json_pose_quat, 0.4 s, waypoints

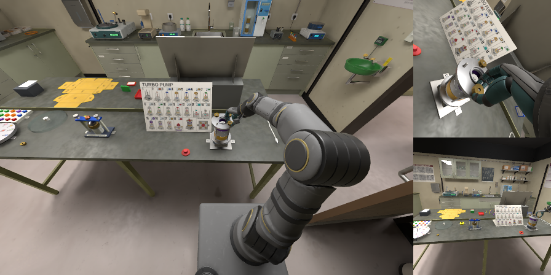R 525 39 200, 3 2 -100, 87 49 4, 20, tips 12 24 104, 20 56 105, 5 56 105. Base. Head 0 50. Camera 16 159 687, 64 0 -77, 0 -100 0
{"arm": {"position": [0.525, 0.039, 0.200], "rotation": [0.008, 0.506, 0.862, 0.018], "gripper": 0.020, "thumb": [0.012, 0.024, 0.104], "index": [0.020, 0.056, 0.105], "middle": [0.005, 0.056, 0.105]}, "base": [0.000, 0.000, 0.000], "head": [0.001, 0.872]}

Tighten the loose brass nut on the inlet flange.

{"arm": {"position": [0.525, 0.040, 0.200], "rotation": [0.017, 0.767, 0.642, 0.014], "gripper": 0.005, "thumb": [0.014, 0.039, 0.100], "index": [0.019, 0.048, 0.103], "middle": [0.004, 0.046, 0.102]}}
